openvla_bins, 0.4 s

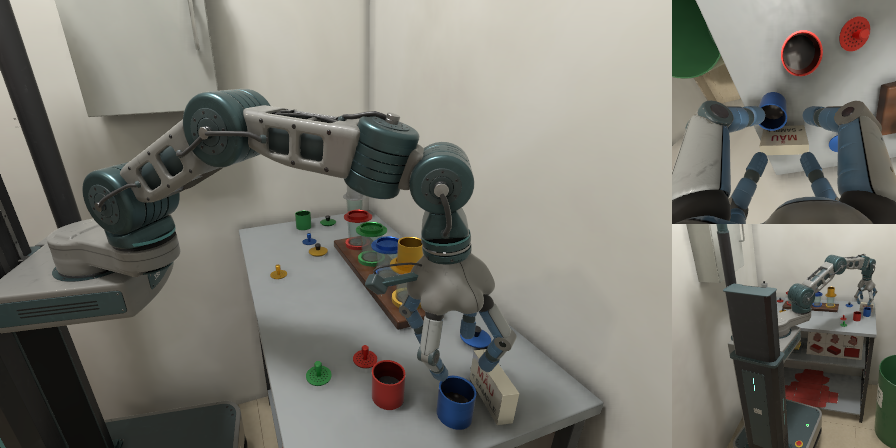R 172 180 526, 19 90 39, 64 -42 65, 70, tips 0 -45 157, 44 0 157, 0 45 158, -45 0 157. Camera 486, -3 -92 -39

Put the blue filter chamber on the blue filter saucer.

130 145 122 128 131 126 112 128 128 128 128 128 128 128 128 128 128 128 128
